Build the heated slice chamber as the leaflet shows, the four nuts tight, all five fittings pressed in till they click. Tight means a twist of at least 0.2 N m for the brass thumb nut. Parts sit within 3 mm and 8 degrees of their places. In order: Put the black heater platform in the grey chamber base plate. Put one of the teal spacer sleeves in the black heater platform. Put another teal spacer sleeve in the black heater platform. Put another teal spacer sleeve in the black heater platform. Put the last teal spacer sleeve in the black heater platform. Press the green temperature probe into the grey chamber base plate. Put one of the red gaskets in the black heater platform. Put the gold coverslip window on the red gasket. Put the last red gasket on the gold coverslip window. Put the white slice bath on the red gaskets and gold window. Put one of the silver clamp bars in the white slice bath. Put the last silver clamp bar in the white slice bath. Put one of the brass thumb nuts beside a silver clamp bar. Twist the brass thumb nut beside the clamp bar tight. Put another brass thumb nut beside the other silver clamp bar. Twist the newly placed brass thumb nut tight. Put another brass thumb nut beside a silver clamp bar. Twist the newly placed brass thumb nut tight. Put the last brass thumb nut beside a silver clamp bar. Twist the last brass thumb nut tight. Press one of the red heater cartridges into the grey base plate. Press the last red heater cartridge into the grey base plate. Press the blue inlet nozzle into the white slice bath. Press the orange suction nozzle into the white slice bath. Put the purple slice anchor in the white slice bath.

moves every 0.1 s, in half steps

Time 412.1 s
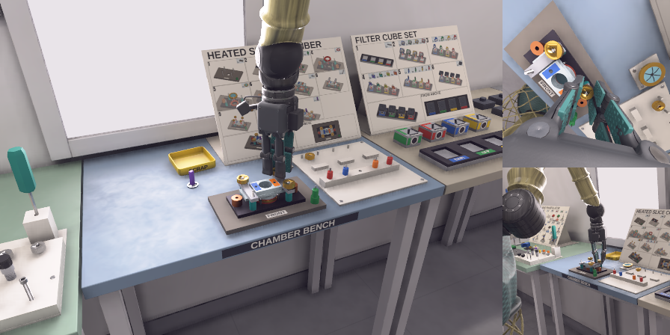C529 R510597421500600499556500583020e529429374

R496496499502534501500
hold
hold
R496496499499502502512
hold
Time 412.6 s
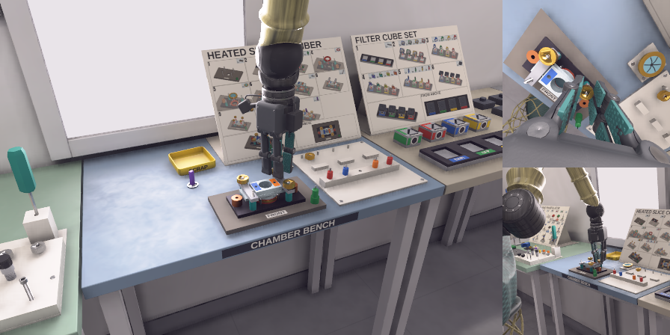C529 R510597421500600500562500578021e526430371

hold
R500500497
hold
hold
hold
hold
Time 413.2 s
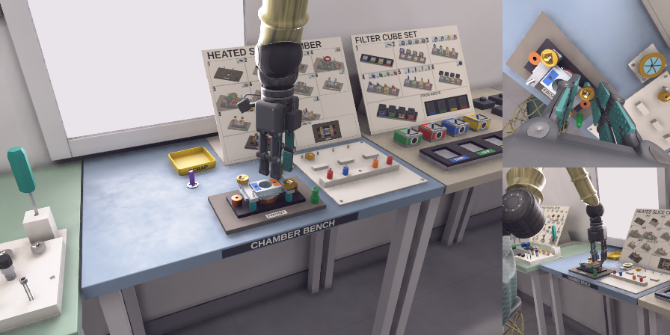C529 R510596421500600500563501578032e527430372

R501480498
R502460501500494500500
R507456508500468500500
R514466518501440498512e545472523
R519482530500424500500
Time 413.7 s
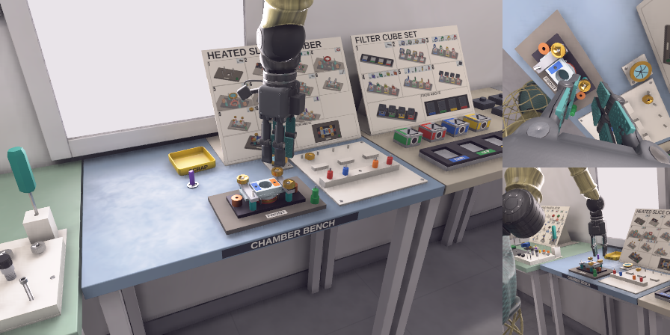C529 R511588423500600500543500590036e533424371

R524496537498416499500
R525502540500412500500
R525506540500412500500
R526508538500414500500
R526510538501414498500
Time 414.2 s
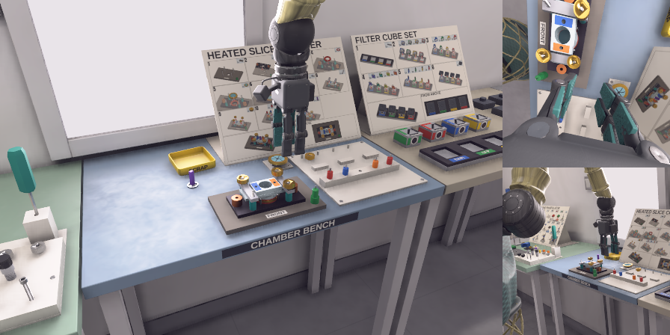C529 R518589433500600499464501593044e548423390

R525510540501414498500e555508566
R525508540500412500500e561510568
R525508540500412500500e560512563
R526508538500414500500
R524508537502414501500
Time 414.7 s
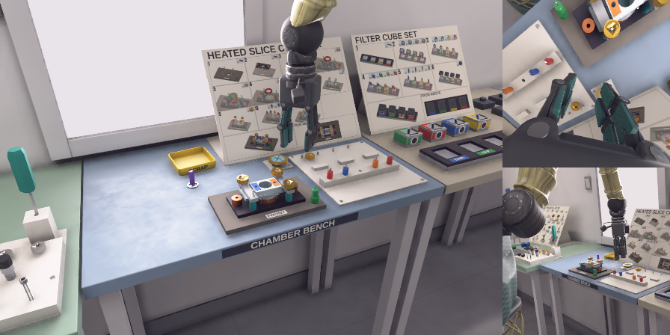C529 R524591444501600499407501538044e564426408

R525510540502414501500
R526512538500414500500
R524512537501414498500e568526556
R523516536501418498500e566530555
R521520535500426500500e559534551
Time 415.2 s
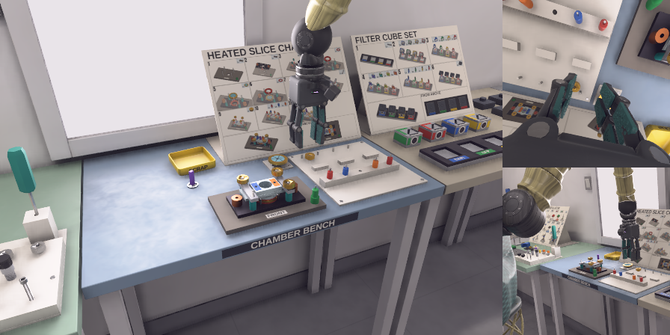C529 R531595455501600500409501459044e582433424

R516528525500440500500e541534542
R510532516502454501500
R503526505502474501500
R500514500
R498506499
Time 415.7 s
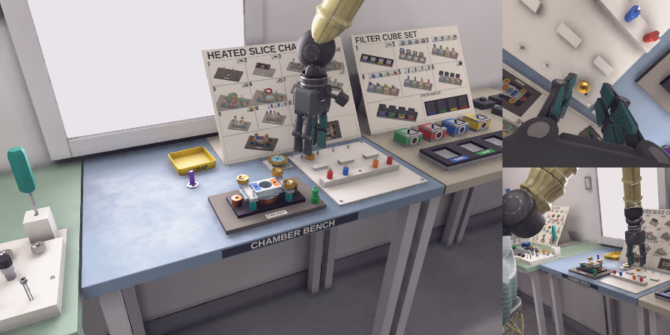C529 R533602459500600500429500430044e588440431

hold
R500500497500500500500
R501498498
R500500500
R497514500
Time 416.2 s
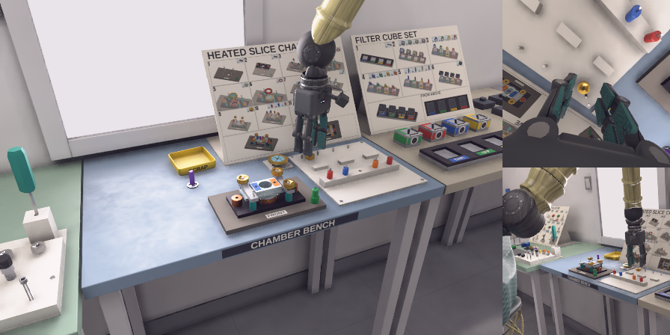C529 R533602459500600500429500430044e588440432

R496528499
R496528499
R500520500
R500508500
hold
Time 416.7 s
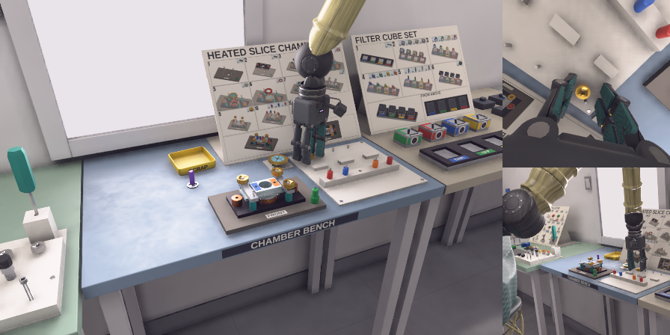C529 R533608459500600500429500430044e584444433

hold
R501500498500500500460
R501500498500500500460
R501498498500500500460
R498498499500500500474
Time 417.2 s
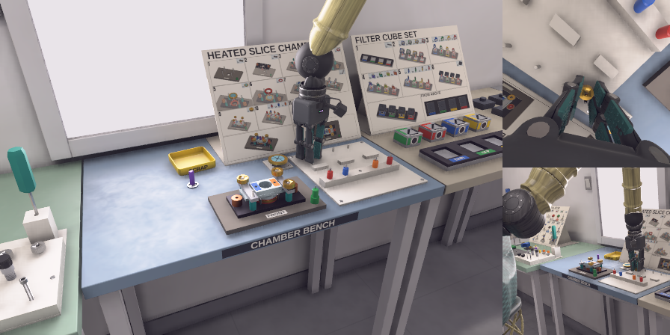C529 R533608459500600500429500430020e584444433

hold
hold
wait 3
R501478498
R501456498500496500500
R497444495500480500500e543472488
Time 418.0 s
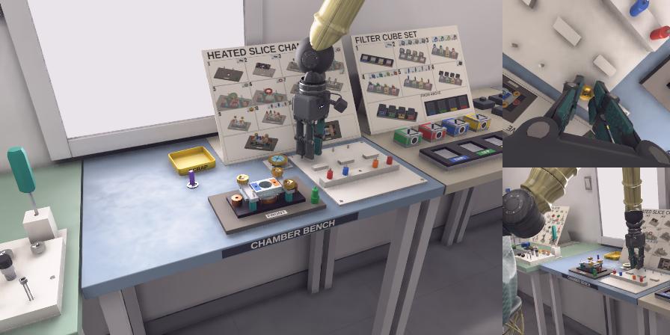C529 R533603459500600500429500429020e587441432

R493448487501462498500e548480494
R484460475501440498500
R476474463500422500500
R472482455500414500500
R472486452498414499500e529518518
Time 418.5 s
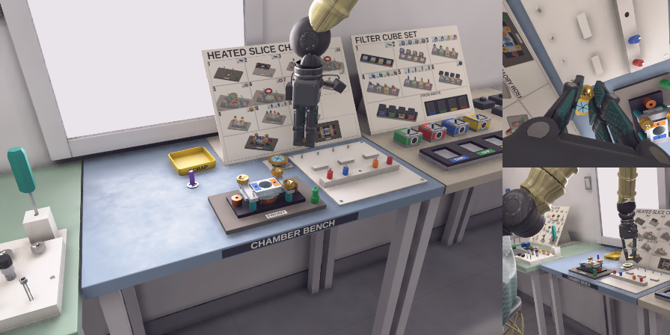C529 R529594453500600501473501404020e597439432

R472490452498414499500e528524522
R470492454500414500500e521524522
R470492451500414500500
R470492451497414500500
R470492451497414500500e510528520
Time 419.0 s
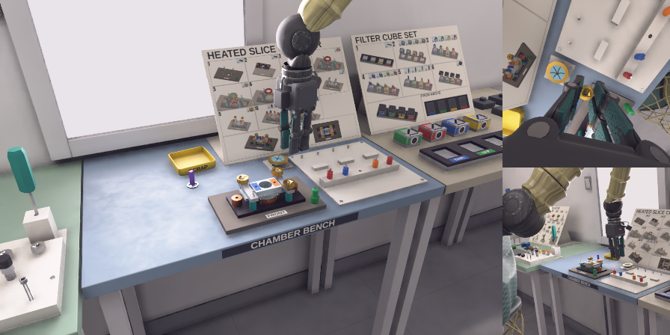C529 R520591439500600501558500418020e601444437

R470492454499414502500e505526519
R470492454500414500500e499524517
R470490451500414500500e496522515
R470490451498414499500e490522513
R472492452497414500500e487520513
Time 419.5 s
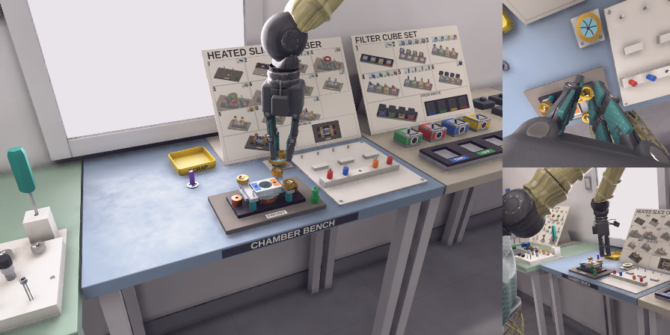C529 R512589426501600501599500486020e600450441

R472492452497414500500e486520512
R472492452499414502500e483518509
R470492454500414500500e478518508
R470492451500414500500e474516507
R470492451497414500500e473516505
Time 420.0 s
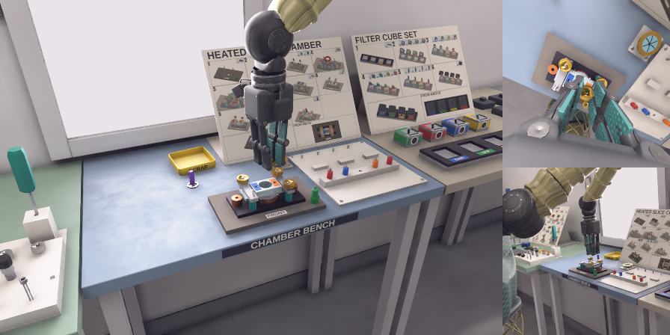C529 R504587413501600501579499562020e594454443

R472494452497414500500e472514503
R470498454499418502500e466516504
R472504455500426500500e462516503
R479516465498438499500e465518503
R487526477497454500500e473520505
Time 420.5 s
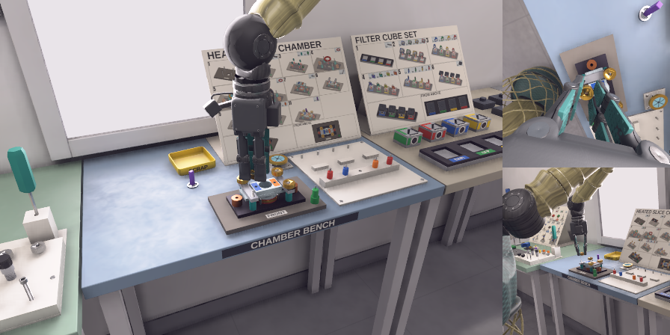C529 R497588402501600500519499598020e584458444

R495524491499474502500e483516505
R500518497
hold
hold
hold
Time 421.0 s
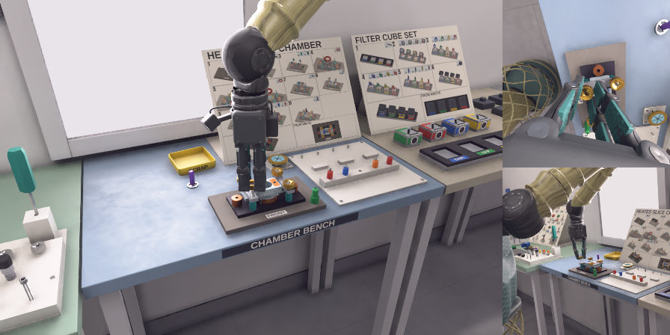C529 R497592400500600500507500600020e581461444

hold
R500502500
R500504500
R498506499
R498508499
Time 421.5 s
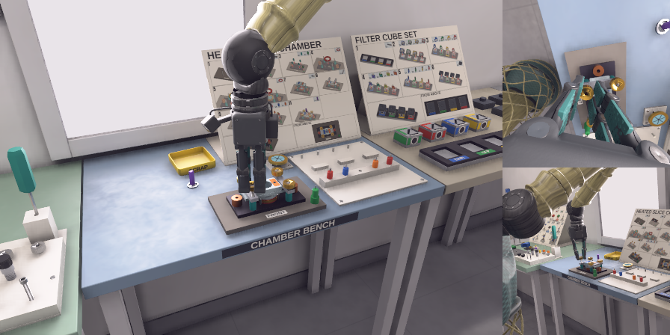C529 R496593400500600500508500600020e581461444

R500510500
R500512500
R500512500
R500510497
hold
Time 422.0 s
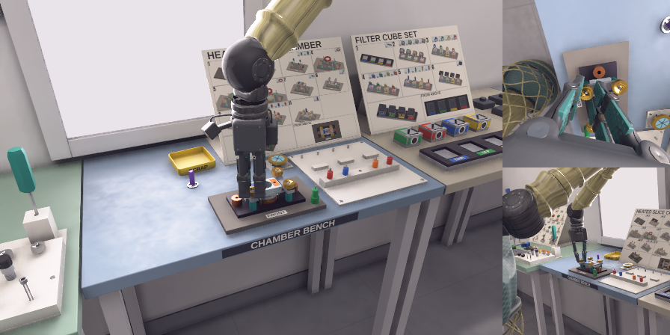C529 R497596401500600500508500600020e579462444

hold
R500500500500544500500e498494496
R500500500500588500500
R500500500500604500500e485476483
R498500499502604501500
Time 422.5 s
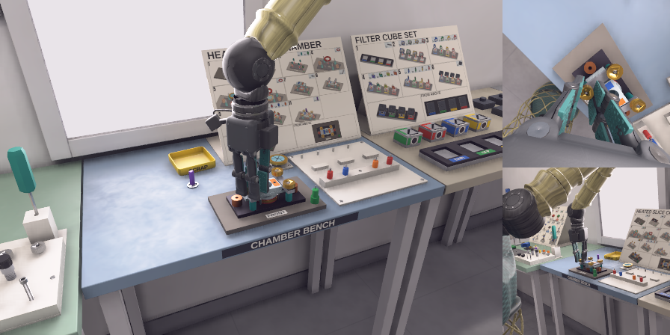C529 R497596401500600499563500577020e577459442

R498500499502604501500e481468475
R498500499500606500500
R500500500501608498500e478468470
R500500500501610498500
R498500499501610498500e470460461
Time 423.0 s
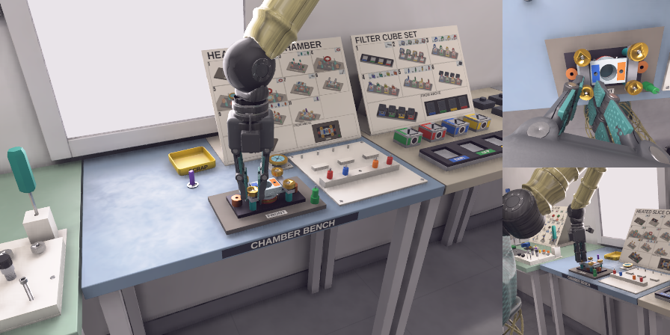C529 R497596401500600499599500488020e572450434

R498500499501612498500
R498500499501614498500e461456449
R498500499501616498500
R498500499501618498500e452452434
R498498499501620498500
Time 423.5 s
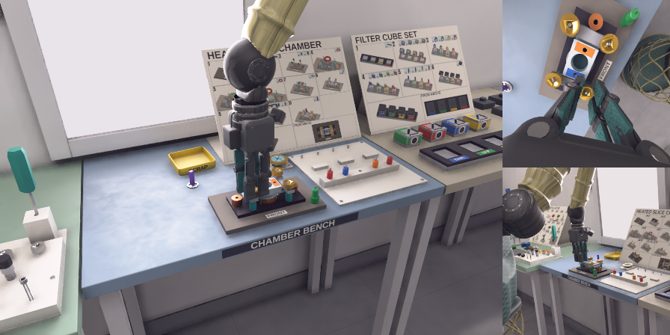C529 R497596401500600499547499412020e561438420

R498498499501620498500e447458422
R498498499501620498500
R498498499501620498500
R498498499503620500500e449472422
R498498499503620500500
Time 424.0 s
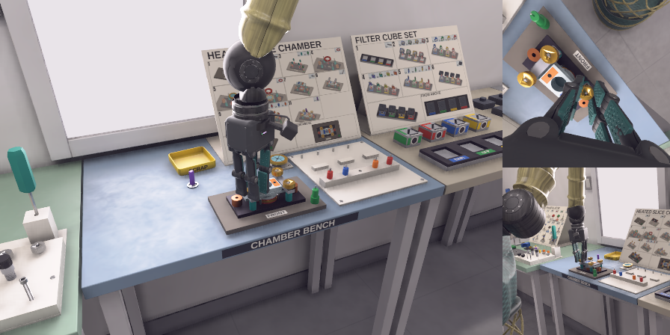C529 R497596401500600499432499427020e548429400

R498498499501620498500
R498498499500620500500
R498498499501620498500
R498498499501614498510
R498498499502574501509
